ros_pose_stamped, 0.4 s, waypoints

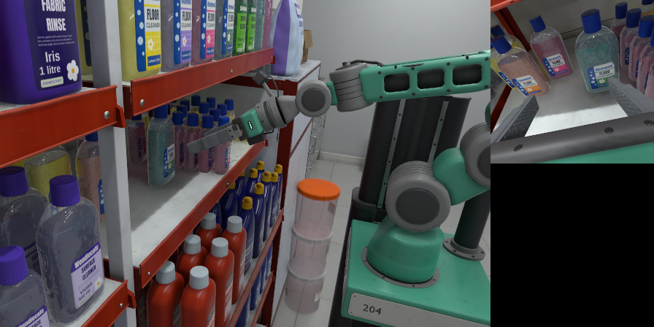R 90 -463 140, 13 -88 -46, -99 -10 -9, 110. Camera 824 -152 406, -89 -25 -37, -30 95 6
pose: {position: {x: 0.0898, y: -0.4630, z: 0.1400}, orientation: {x: 0.619, y: -0.588, z: 0.411, w: 0.319}}
gripper: {position: 0.1100}

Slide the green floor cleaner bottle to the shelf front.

pose: {position: {x: 0.0435, y: -0.5302, z: 0.1051}, orientation: {x: 0.595, y: -0.599, z: 0.381, w: 0.378}}
